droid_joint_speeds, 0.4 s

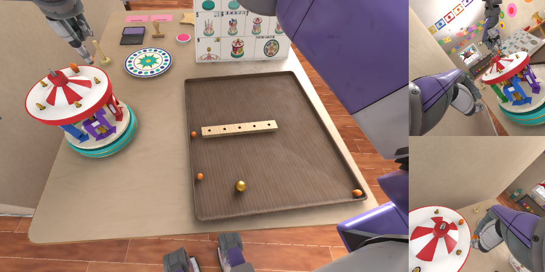R joints 133 2 -94 74 68 -71 64, 604 129 969, 0 0 -100, 97 24 0, 3, tips 15 34 124, 16 59 126, 6 45 63, -10 43 56. L joints 101 94 -84 108 147 -16 -66, 518 362 909, 43 -24 -87, -76 42 -50, 10, tips 15 -34 125, 21 -60 126, 4 -59 125, -12 -60 122. Torso joints 342. Base. Head -18 59. Camera 174 -21 1205, 48 -16 -86, -31 -95 0

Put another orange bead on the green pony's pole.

[-0.10, -0.67, 0.25, -1.00, 0.23, 0.22, -1.02, 1.00, 0.000, 0.000, 0.000, 0.000, 0.000, 0.000, 0.000, 0.000, 0.000, 0.000, 0.000, 0.000, 0.00, 0.00, 0.00, 0.00, -0.01, 0.00, 0.01, 0.89, 0.000, 0.000, 0.000, 0.000, 0.000, 0.000, 0.000, 0.000, 0.000, 0.000, 0.000, 0.000, 0.000, 0.000, 0.000, 0.000, 0.00, 0.00]
